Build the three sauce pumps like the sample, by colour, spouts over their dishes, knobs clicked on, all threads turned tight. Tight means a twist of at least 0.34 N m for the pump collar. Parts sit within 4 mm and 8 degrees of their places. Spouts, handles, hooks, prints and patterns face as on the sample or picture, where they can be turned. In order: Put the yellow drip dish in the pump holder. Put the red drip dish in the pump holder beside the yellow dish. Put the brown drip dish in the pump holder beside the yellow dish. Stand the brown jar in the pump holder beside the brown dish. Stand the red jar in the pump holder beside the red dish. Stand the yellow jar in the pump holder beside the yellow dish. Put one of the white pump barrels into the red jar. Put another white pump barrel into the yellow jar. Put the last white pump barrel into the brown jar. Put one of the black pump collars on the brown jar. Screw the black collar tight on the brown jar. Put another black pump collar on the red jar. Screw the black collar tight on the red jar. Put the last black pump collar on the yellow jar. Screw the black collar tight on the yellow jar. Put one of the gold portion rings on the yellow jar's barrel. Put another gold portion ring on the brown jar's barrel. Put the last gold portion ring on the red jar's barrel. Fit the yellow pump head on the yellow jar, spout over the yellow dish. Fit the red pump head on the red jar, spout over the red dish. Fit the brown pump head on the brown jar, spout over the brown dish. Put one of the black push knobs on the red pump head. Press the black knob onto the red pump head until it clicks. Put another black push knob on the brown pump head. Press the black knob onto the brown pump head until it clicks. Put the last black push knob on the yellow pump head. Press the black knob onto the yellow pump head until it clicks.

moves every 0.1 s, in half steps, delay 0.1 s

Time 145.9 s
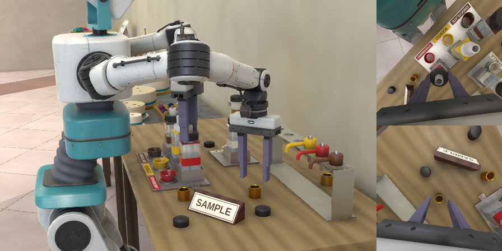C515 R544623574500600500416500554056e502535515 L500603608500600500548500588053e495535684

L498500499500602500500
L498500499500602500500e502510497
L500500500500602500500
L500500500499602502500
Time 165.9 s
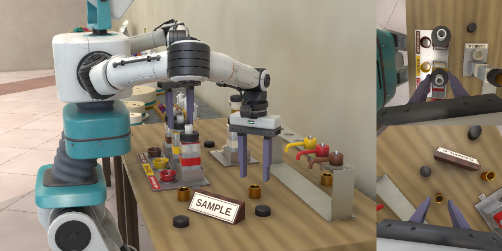C515 R544623574500600500416500554056e502535515 L494602638500600500595500531054e490536713

L500500500500608500500
L498500499500608500500
L498500499500608500500e502512501
L500500500500606500500
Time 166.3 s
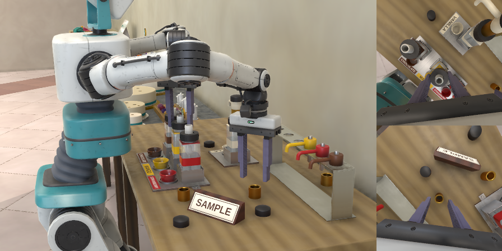C515 R544623574500600500416500554056e502535515 L494602638500600500587500451054e491540713

L500500500499606502500
L500500500499608502500
L500500500500608500500e501508498
L498500499500606500500
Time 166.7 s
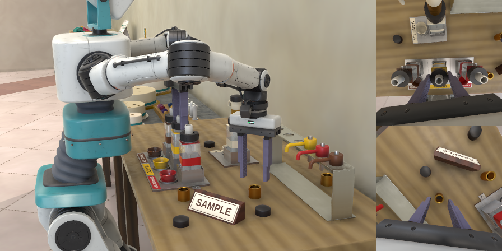C515 R544623574500600500416500554056e502535515 L494602638500600500523500403054e491543713

L498500499500606500500
L500500500500608500500
L500500500500608500500
L500500500500604500500e500504500
